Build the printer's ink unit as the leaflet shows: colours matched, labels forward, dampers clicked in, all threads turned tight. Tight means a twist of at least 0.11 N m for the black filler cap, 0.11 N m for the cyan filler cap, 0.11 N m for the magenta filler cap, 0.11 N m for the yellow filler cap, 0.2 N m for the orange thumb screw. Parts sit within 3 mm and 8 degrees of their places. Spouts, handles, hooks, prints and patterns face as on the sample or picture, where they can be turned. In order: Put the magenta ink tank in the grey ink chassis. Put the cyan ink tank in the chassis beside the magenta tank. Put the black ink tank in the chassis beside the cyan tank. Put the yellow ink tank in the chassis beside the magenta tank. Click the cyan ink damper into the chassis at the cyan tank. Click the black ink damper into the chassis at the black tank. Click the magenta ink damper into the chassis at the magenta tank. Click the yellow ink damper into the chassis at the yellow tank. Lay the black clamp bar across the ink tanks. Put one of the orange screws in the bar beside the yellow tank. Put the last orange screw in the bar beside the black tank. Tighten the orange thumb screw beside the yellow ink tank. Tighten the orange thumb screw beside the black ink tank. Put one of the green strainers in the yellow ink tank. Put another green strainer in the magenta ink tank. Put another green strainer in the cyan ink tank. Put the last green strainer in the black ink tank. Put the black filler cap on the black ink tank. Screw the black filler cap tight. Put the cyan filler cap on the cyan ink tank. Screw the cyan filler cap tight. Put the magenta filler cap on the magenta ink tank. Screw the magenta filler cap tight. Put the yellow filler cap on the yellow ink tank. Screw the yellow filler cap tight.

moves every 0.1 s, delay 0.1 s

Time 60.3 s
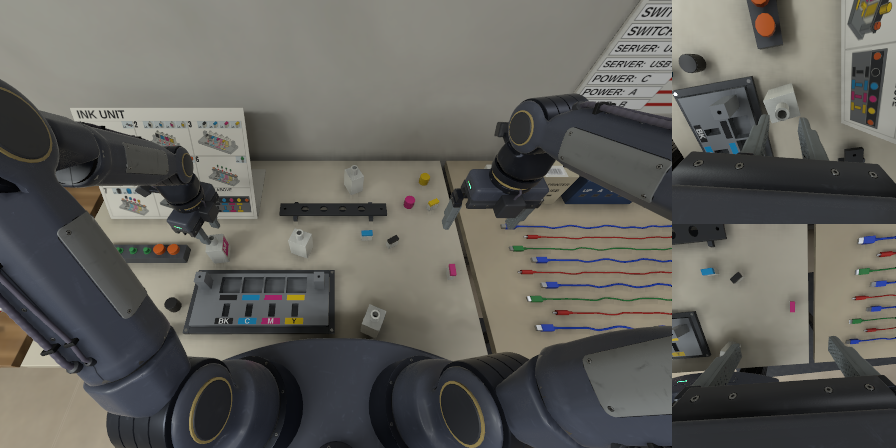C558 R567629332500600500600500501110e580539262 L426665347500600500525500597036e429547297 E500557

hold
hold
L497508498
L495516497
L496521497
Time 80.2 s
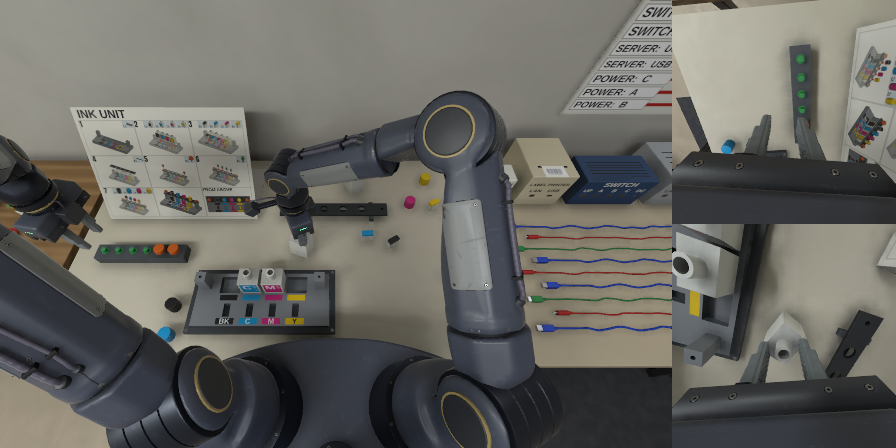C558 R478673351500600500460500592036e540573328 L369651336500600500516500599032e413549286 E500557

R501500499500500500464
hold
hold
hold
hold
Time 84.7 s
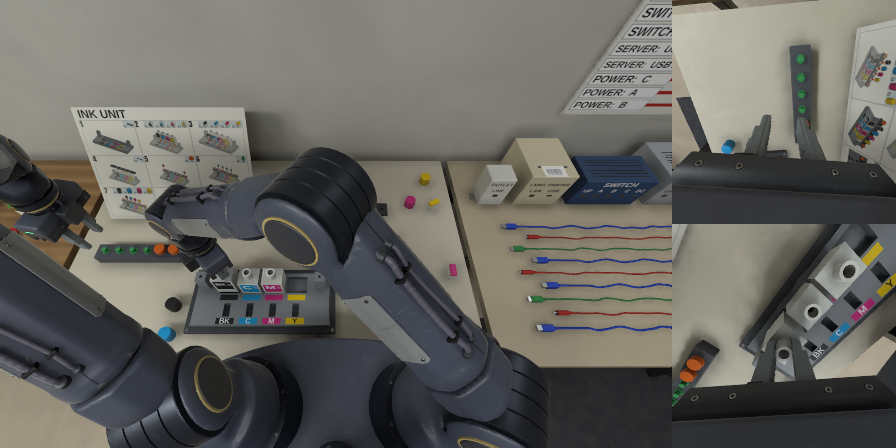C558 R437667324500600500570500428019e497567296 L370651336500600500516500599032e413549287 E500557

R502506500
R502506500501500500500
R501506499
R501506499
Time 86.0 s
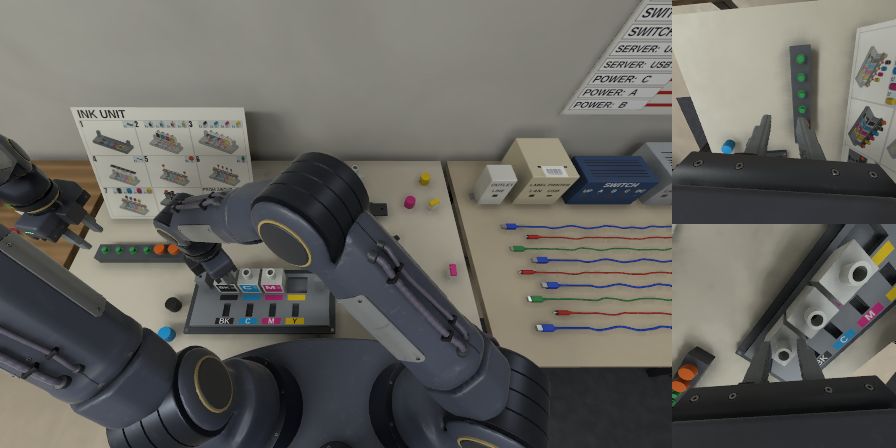C558 R437672324500600500570500428032e496568296 L370651336500600500516500599032e413549287 E500557

R500491499
R503482501
R516481514500497500500
R531486529500494500504
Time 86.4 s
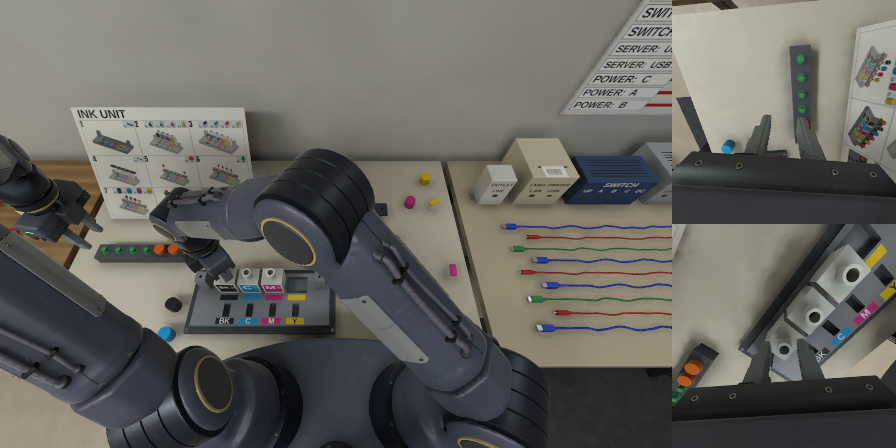C558 R439666326500600500571500429032e499565297 L370651336500600500516500599032e413549287 E500557

R540491540500493500500
R541495541500493500500
R541497540500492500500
R542498541500492500500
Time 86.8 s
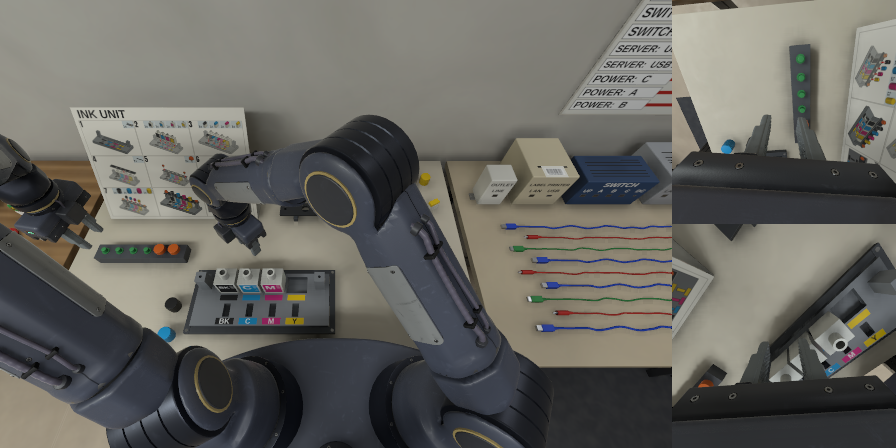C558 R455663343500600500578500437036e510562306 L370651336500600500516500599032e413549286 E500557

R541498541500492500500
R541499541500492500500
R541499541500492500500
R541500541500492499500
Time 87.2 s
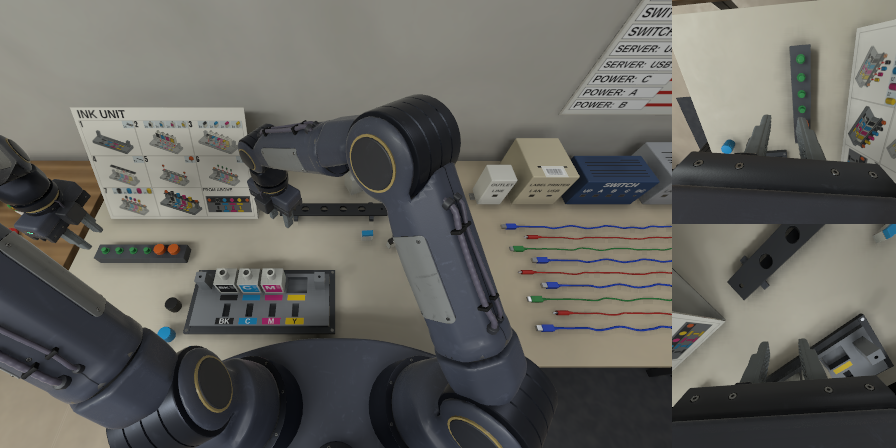C558 R472663361499600500585500447036e521564315 L370651336500600500516500599032e413549286 E500557

R541500540501492499500
R541500540501493500500
R542500541500493500500
R541501541500492500500
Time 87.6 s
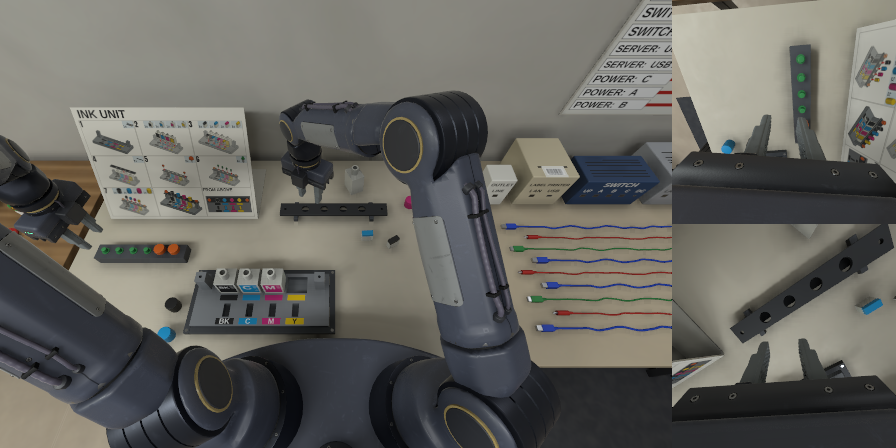C558 R488662378500600500590500456036e531568322 L369651336500600500516500599032e413549286 E500557

R541502541500492500500
R541502541500492500500
R541503541501492500500
R539505538501493500500
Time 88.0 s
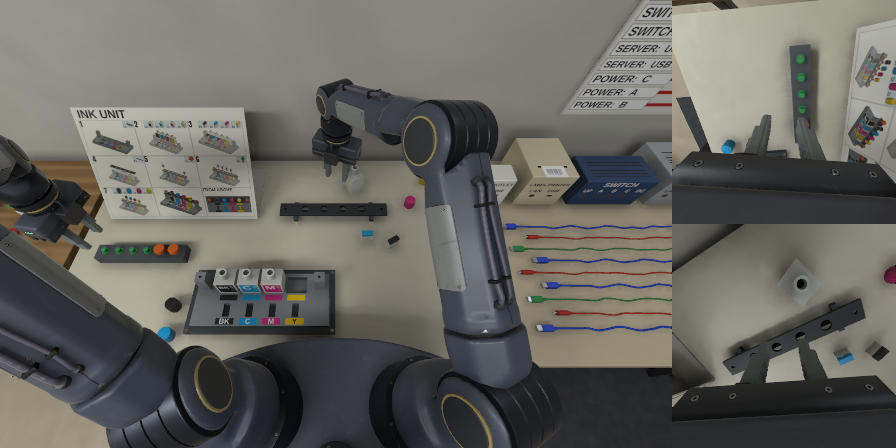C558 R505663396500600500594500467036e538577330 L369651336500600500516500599032e413549286 E500557

R530505528500495500500
R521505519500496500500
R510504509
R503502502
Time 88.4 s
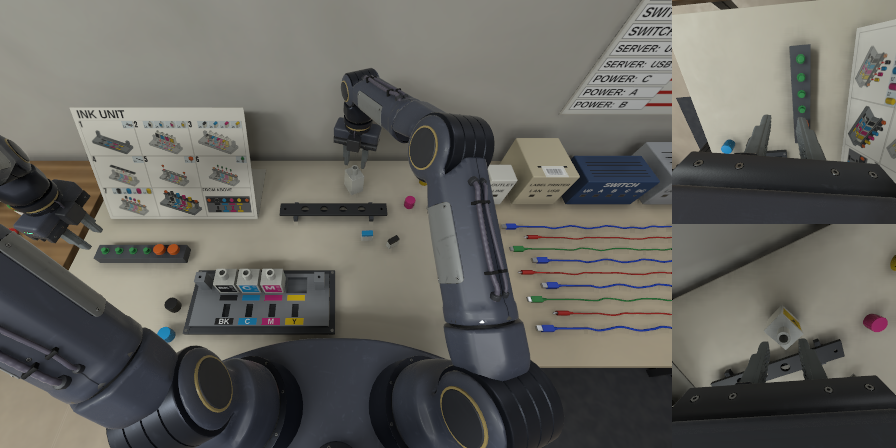C558 R514665405500600499596500473036e541585335 L369651335500600500516500599032e413549286 E500557

hold
hold
R500509499
R500517500
R501521500
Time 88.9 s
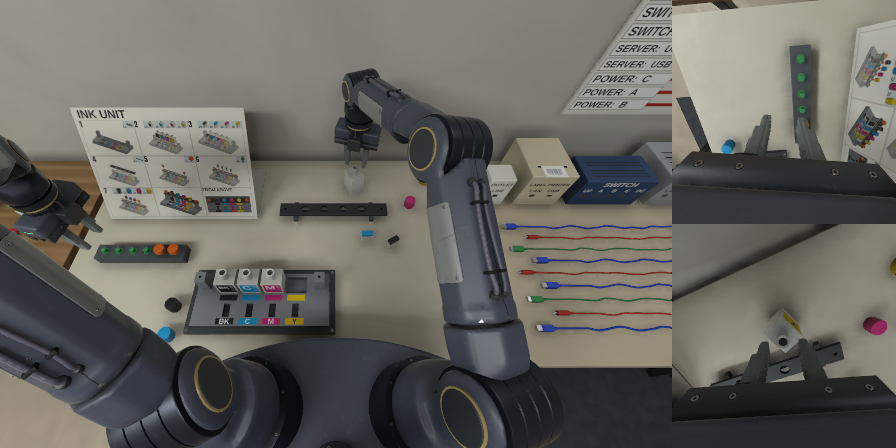C558 R514667405500600500596500473036e541586335 L369651335500600500516500599032e413549286 E500557

R501519500
R501512499
R500505498
hold
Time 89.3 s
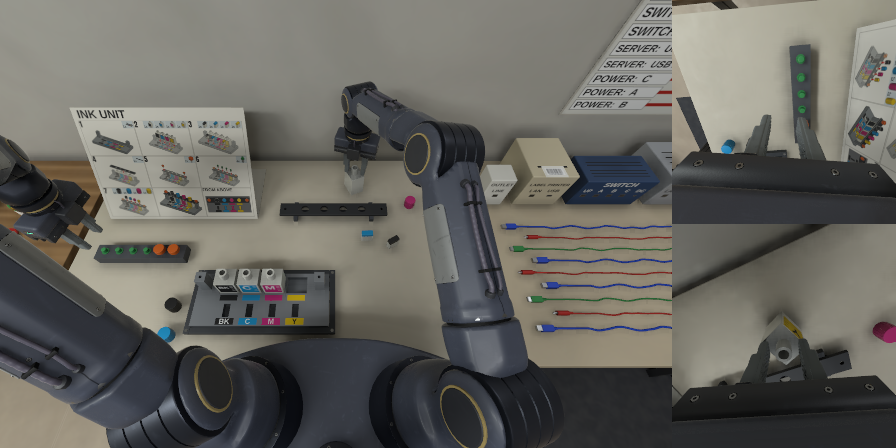C558 R514673405500600500596500473036e541589336 L369651335500600500516500599032e413549286 E500557

R501500499500500500464
R501500499
hold
hold
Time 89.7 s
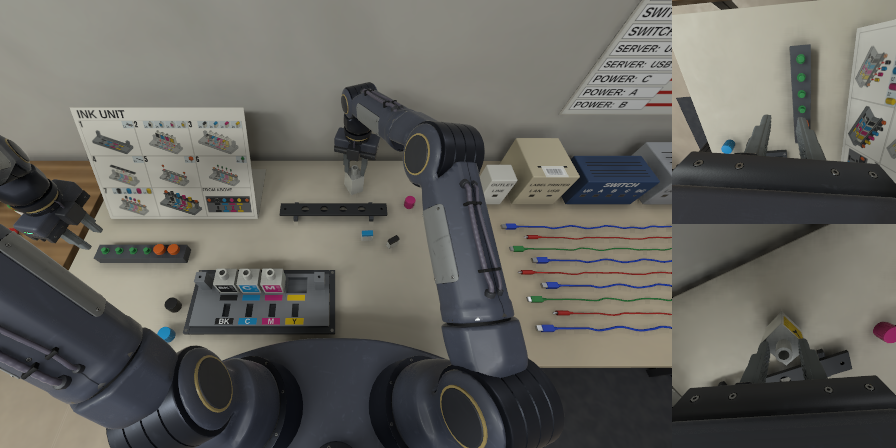C558 R514673405500600500596500473026e541589336 L369651335500600500516500599032e413549286 E500557

hold
hold
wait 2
R501493499
R501486498501501500500
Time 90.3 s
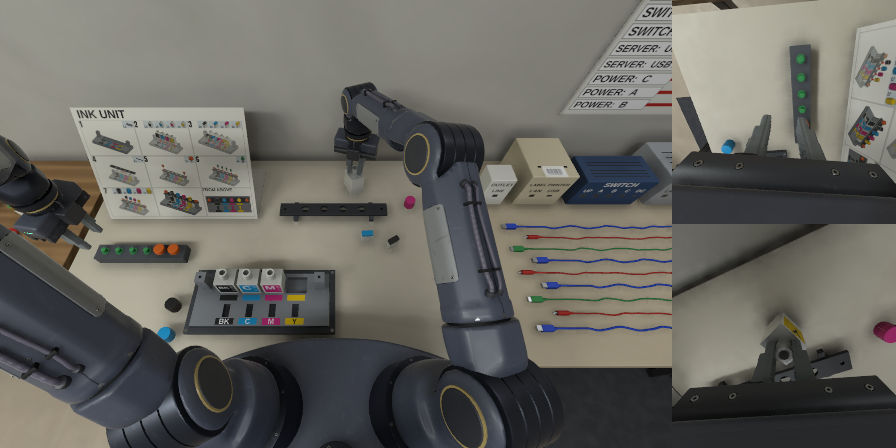C558 R514672405500600499596500473019e541588336 L369651335500600500516500599032e413549286 E500557

R498480493501507500500
R496480487500514500500
R492481480500518500500e501476489
R490486475500519500500
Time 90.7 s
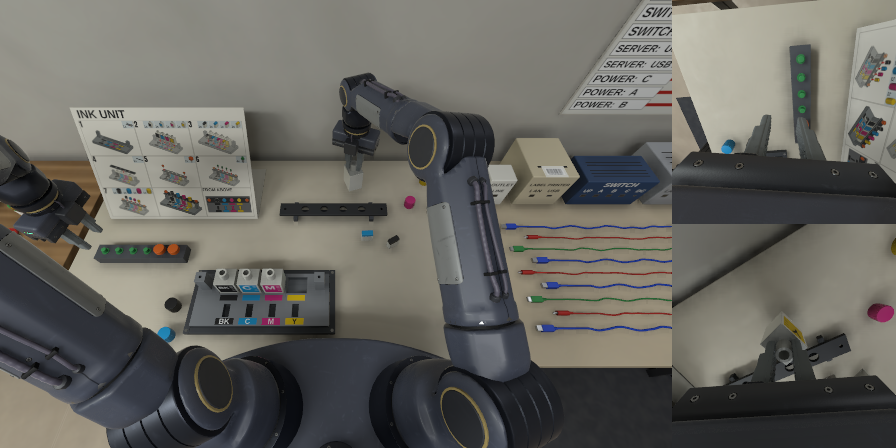C558 R512664401500600500590500457019e541580332 L369651335500600500516500599032e413549286 E500557

R489490472500520500500
R487492470500520500500
R488494470499520500500
R487495470499520501500
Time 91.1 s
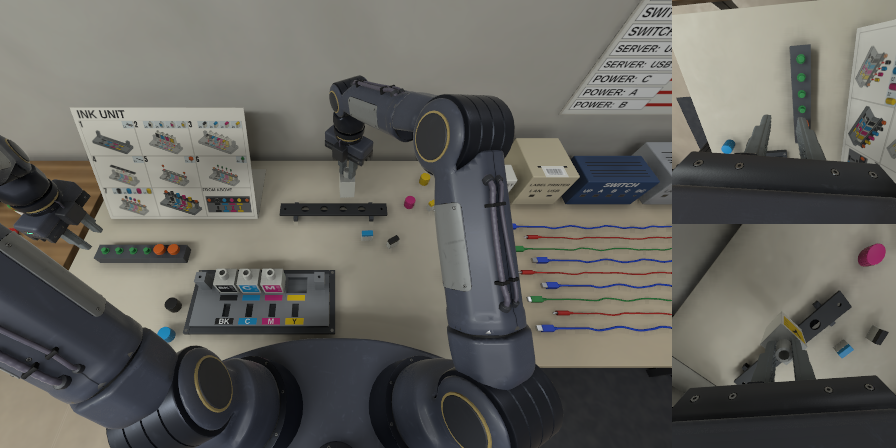C558 R506661389500600500575500434019e539569326 L369651336500600500516500599032e413549286 E500557

R488497470500520500500
R488498470500519500500
R488499469500520500500
R487499470500520500500
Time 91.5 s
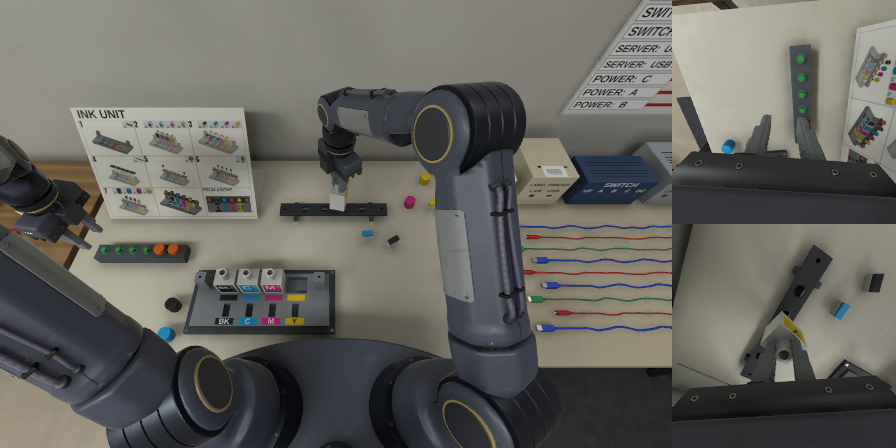C558 R501659377500600500553500415019e536562319 L369651336500600500516500599032e413549286 E500557

R487500469500520500500
R487500469500519500500
R488501470500519500500
R487501470500520500500
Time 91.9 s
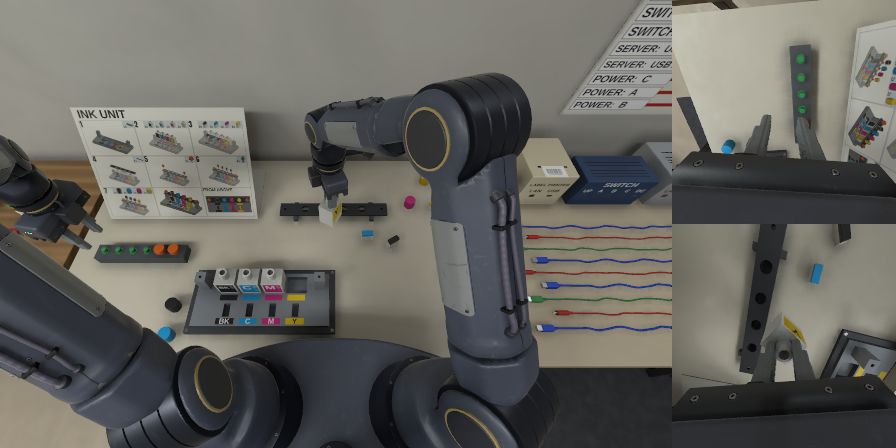C558 R496659365500600500527500404019e531556311 L369651336500600500516500599032e413549286 E500557

R487502470500520501500
R488502470500520501500
R488502470500520500500
R487503469500520500500
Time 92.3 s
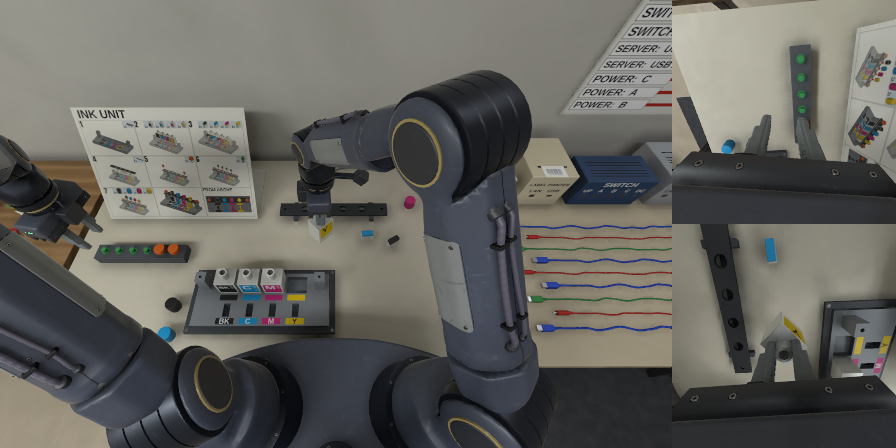C558 R490660353500600500498500400019e526552304 L369651336500600500516500599032e413549286 E500557

R487503470500519500500
R488503471500519500500
R487504470500520500500
R487505469500520500500
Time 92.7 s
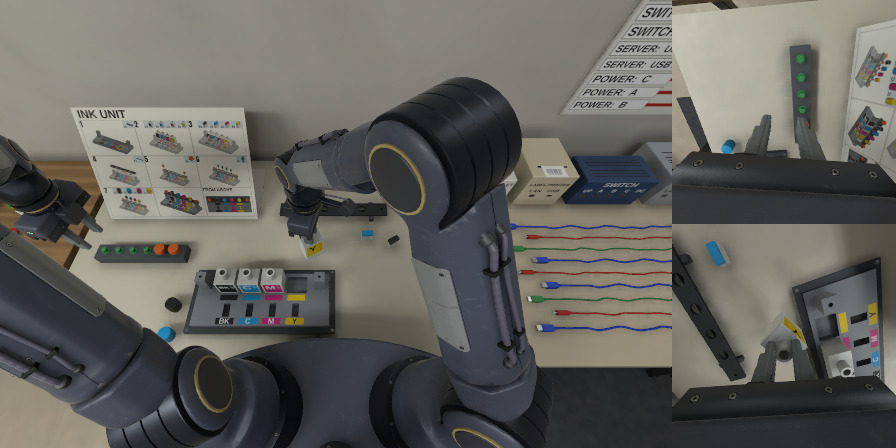C558 R485661341500600500471500404019e520549295 L369651336500600500516500599032e413549286 E500557

R488506469500520500500
R488506471500519500500e481498476
R489506473500518500500e478501473
R490507476500516500500e478502473
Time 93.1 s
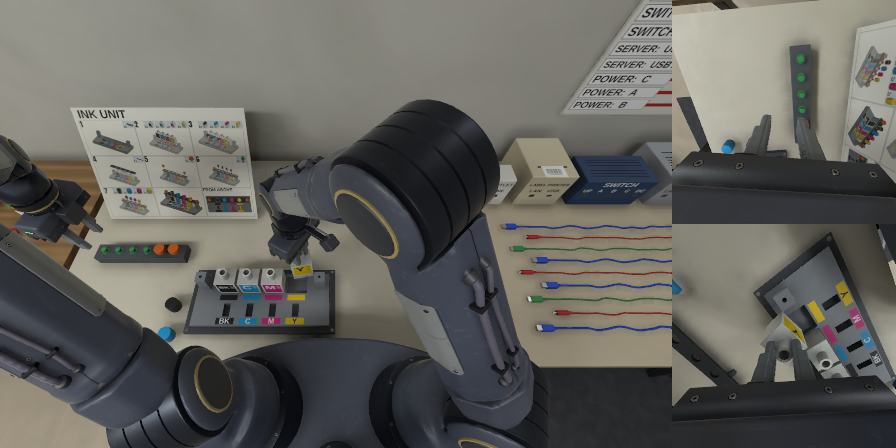C558 R479664329500600500445500416019e512549286 L369651336500600500516500599032e413549287 E500557

R493507483500512501500e483503480
R496507489500508500500e488503487
R499504495500504500500e494502494
hold
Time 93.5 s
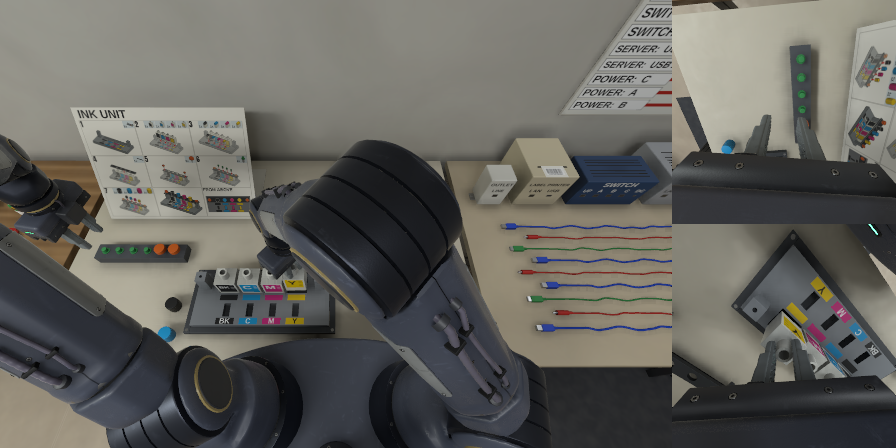C558 R477666324500600500435500424019e507550280 L370651336500600500516500599032e413549287 E500557

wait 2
R501501499
R501503499e498501499
R501505499499500501500e496503498
R501506499e495503499
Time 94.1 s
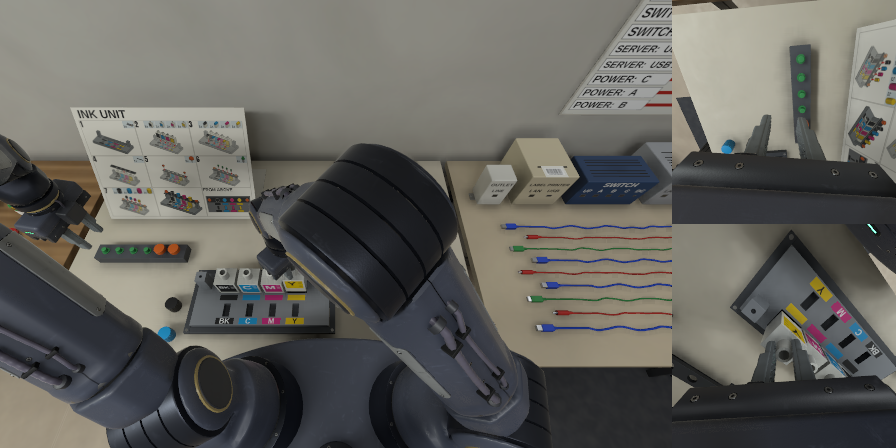C558 R477667324500600500435500424019e506551279 L370651336500600500516500599032e413549287 E500557

R501506499
R501506500
R502507500
R502506500e495503498
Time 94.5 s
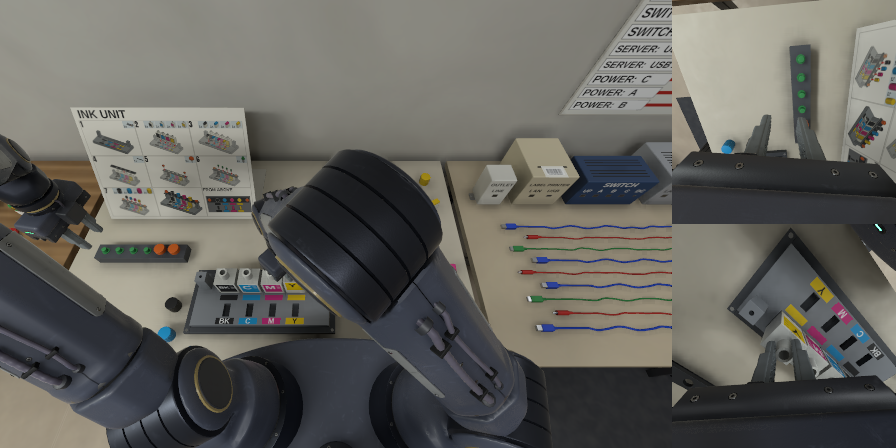C558 R477669324499600499435499424019e504552280 L370651336500600500516500599032e413549287 E500557

R502506499
R501506499
R501507499501500500513
hold
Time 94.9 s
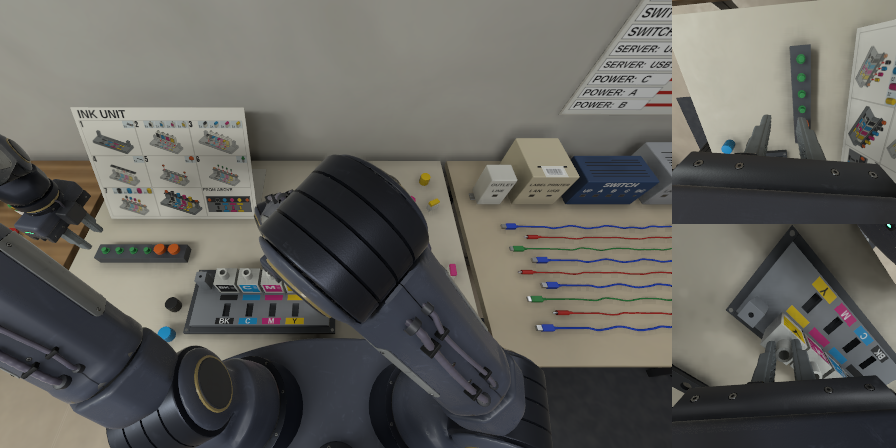C558 R478671324499600499435499424019e503553280 L370651336500600500516500599032e413549287 E500557

R501502500
hold
hold
hold
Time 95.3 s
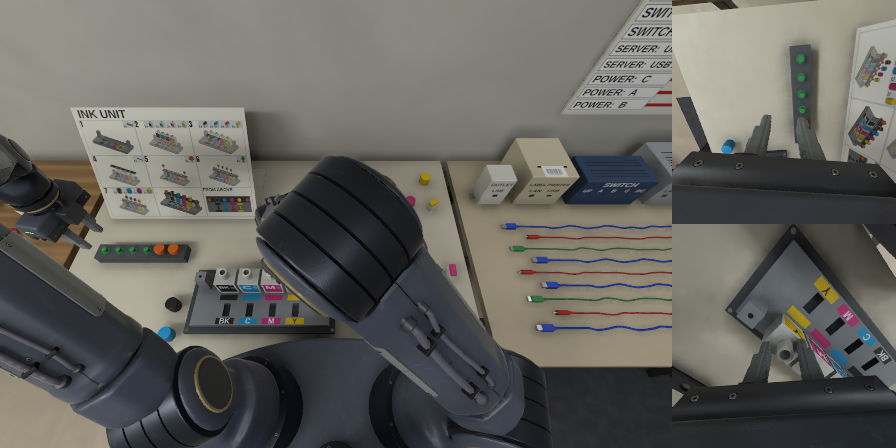C558 R478672324499600500435499424032e502554280 L370651336500600500516500599032e413549287 E500557

R501491499e499498490
R504483501500499500500e500495485
R516485511500493500500
R531493523500485500500
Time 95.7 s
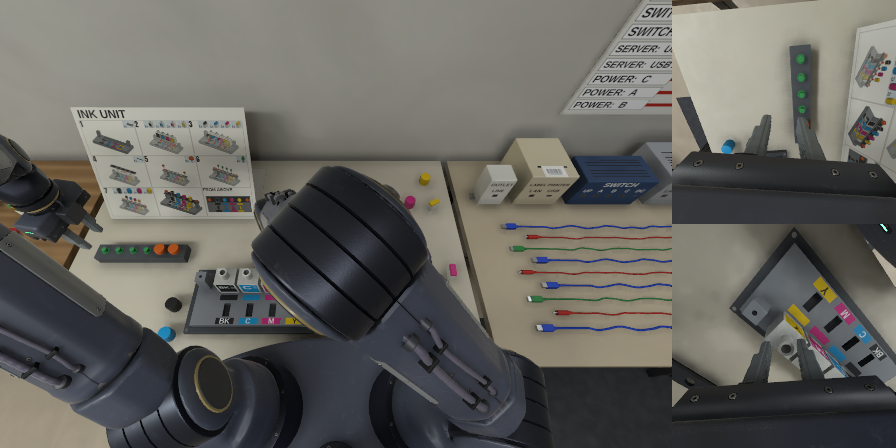C558 R480667326499600500438500421032e504552278 L370651336500600500516500599032e413549287 E500557

R541502531500481500500
R548508536501480499496
R558513546503482497500
R481499486498504502508 B500500500
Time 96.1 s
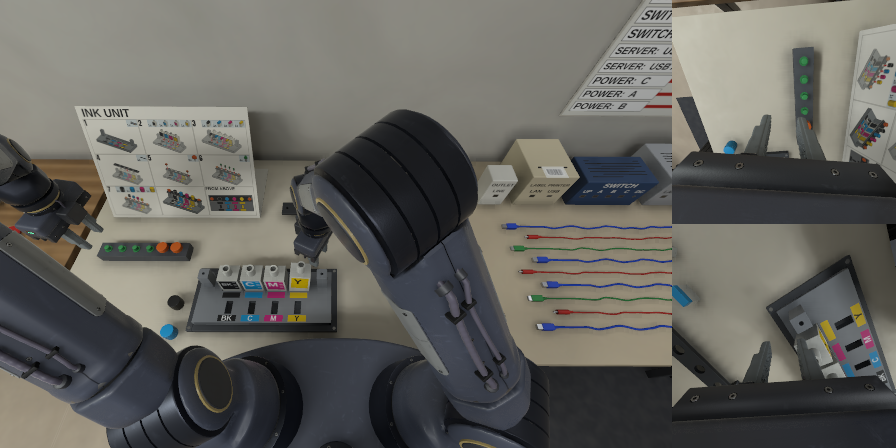C558 R496669339499600498462498408031e514551293 L370651336500600500516500599032e413549287 E500557

hold
hold
hold
hold
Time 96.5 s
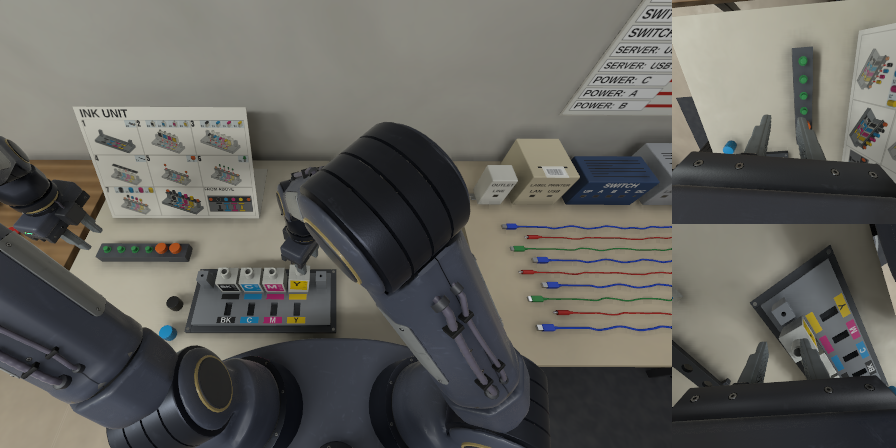C558 R485666330497600496453495412040e510550285 L370651336500600500516500599032e413549287 E500557

R501500499
R498499496
R496497494
R496496495
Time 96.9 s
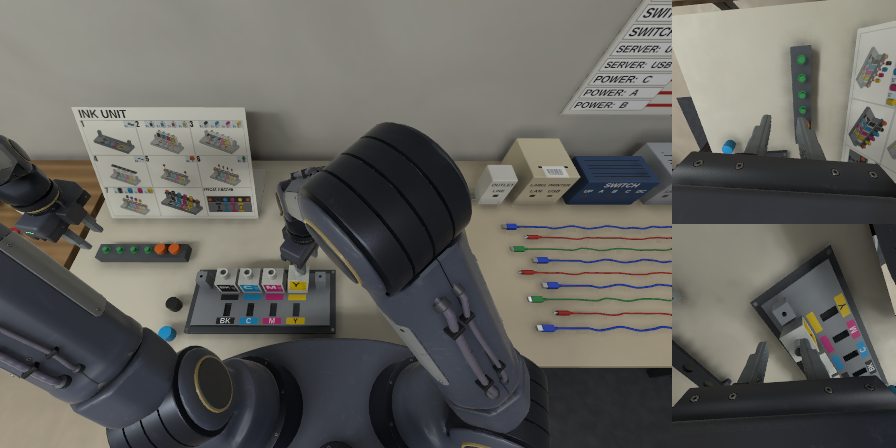C558 R484666329497600496453495412040e510550284 L369651336500600500516500599032e413549287 E500557

R497492496502500499500
R498489498503500497500
R500492498503500498500
R501497499
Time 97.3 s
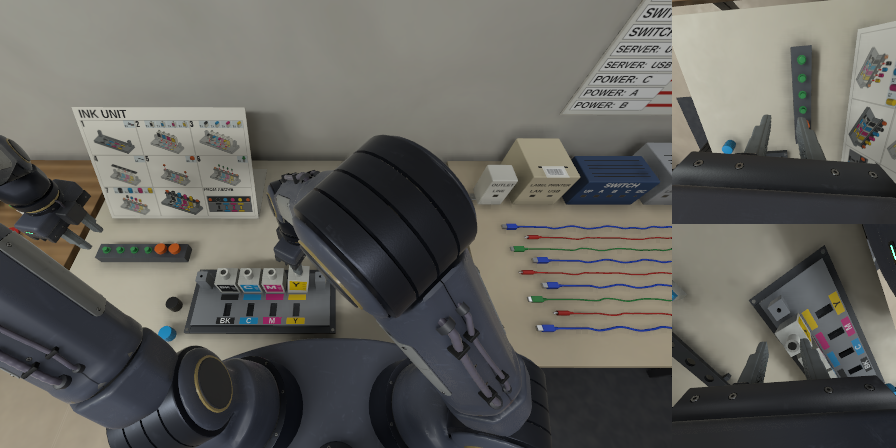C558 R483662328499600499453499412040e509549279 L370651336500600500516500599032e413549287 E500557

hold
hold
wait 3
R501502499
hold
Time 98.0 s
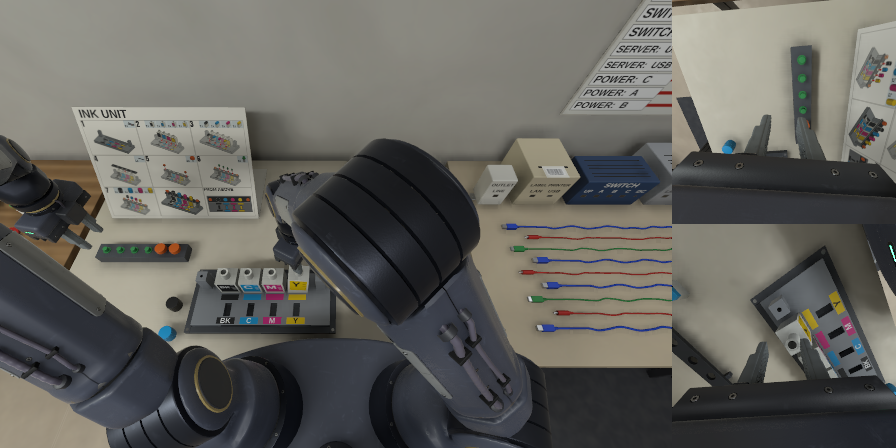C558 R483662328499600500453499412040e509548279 L369651336500600500516500599032e413549287 E500557

hold
hold
R498504498497500503500
R496507496494500506500
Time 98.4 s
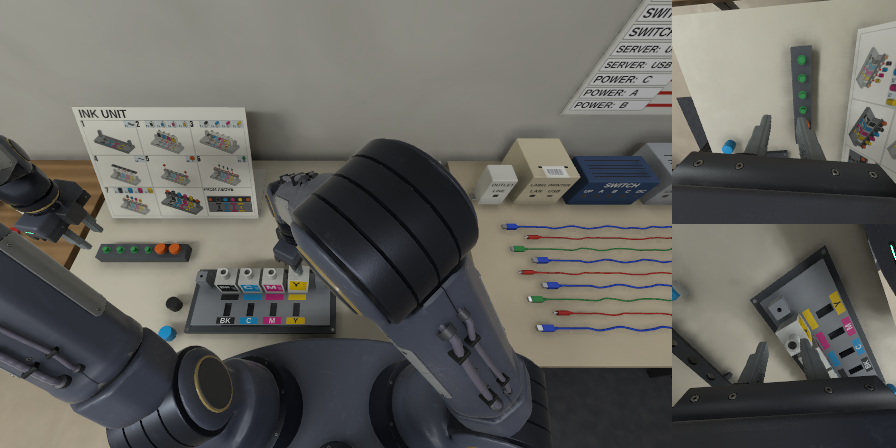C558 R483663328498600498453497412040e509549280 L370651336500600500516500599032e413549287 E500557

R495508496493500507500
R494508496493500507500
R496511496496500505500
R499514497
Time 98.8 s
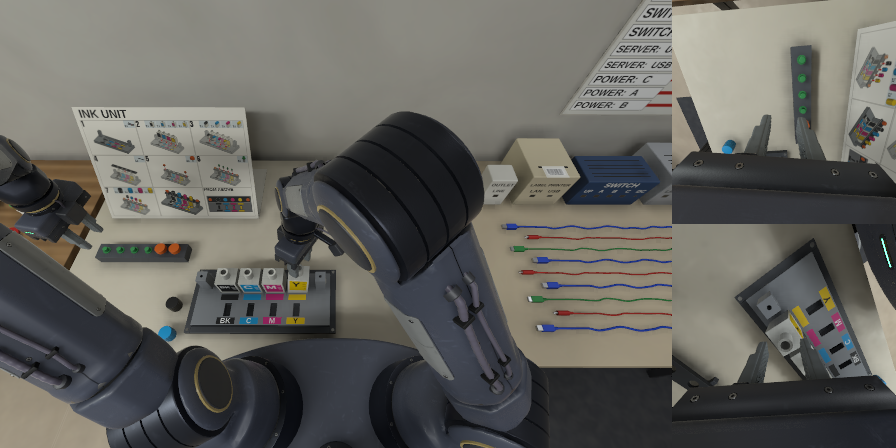C558 R480666327489599489454485412040e512550288 L369651336500600500516500599032e413549287 E500557

R499514497
R499512498
R500508498500500500500
hold
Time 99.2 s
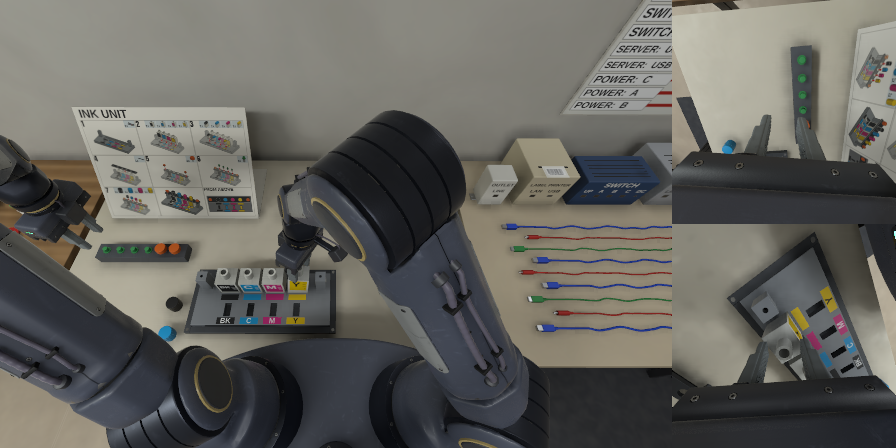C558 R480671326489599489454485412040e510552290 L369651336500600500516500599032e413549287 E500557

hold
R501500499500500500460
hold
hold
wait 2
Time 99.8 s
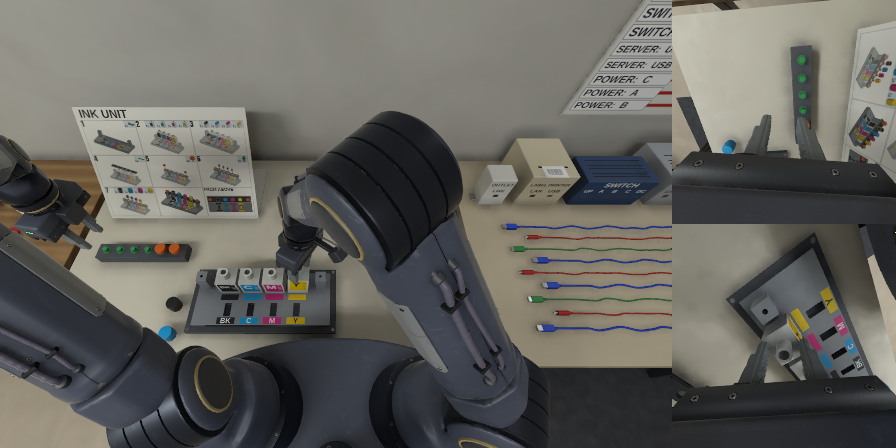C558 R480671326489599489454485412024e510552290 L369651336500600500516500599032e413549287 E500557

hold
hold
hold
R500501499501500499500
R499501498503500498500
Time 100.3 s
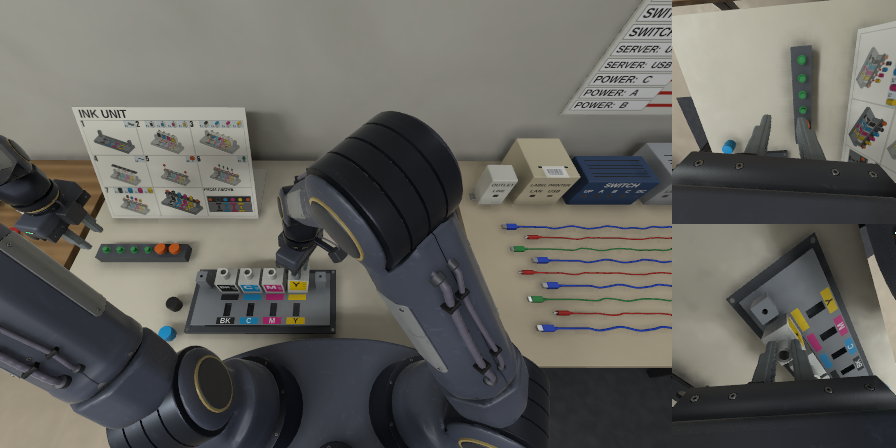C558 R480671326489599489454486412018e510552289 L369651336500600500516500599032e413549287 E500557

R498501497505500496500
R497502497505500495500
R497502497505500495500
R497502497505500495500
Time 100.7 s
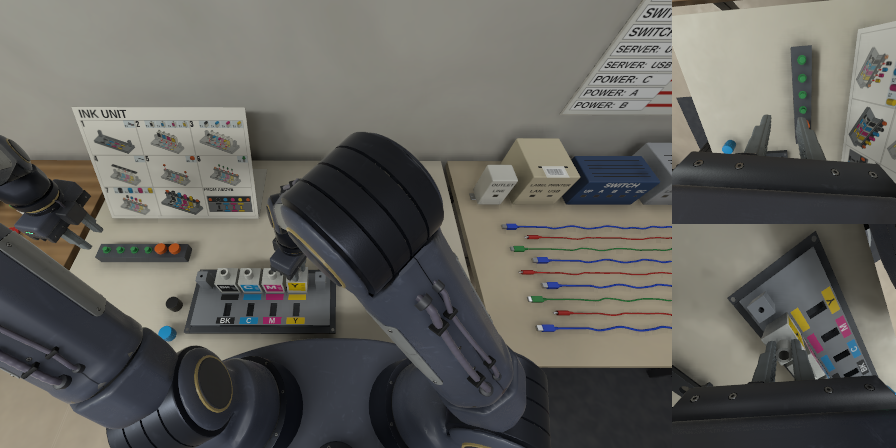C558 R478671325496600496453495412018e505553283 L369651336500600500516500599032e413549287 E500557

R498502498504500496500
hold
R501502499
hold
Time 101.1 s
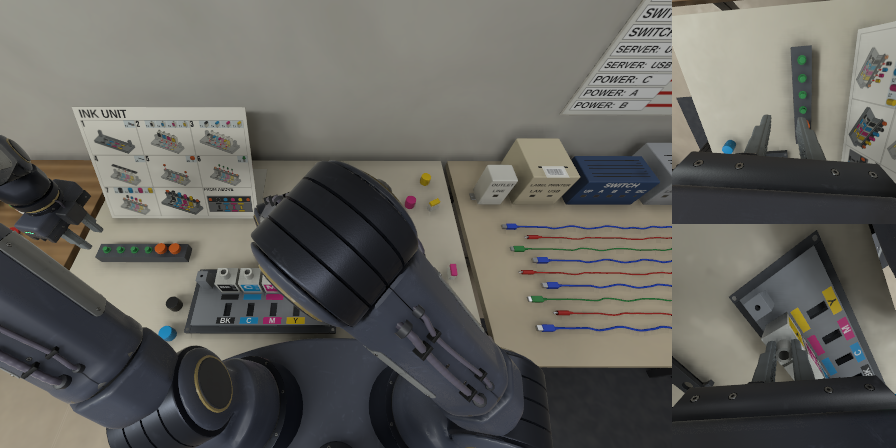C558 R478672325500600499454499411018e502554280 L370651336500600500516500599032e413549287 E500557

hold
hold
R501501499501500500514
hold
hold
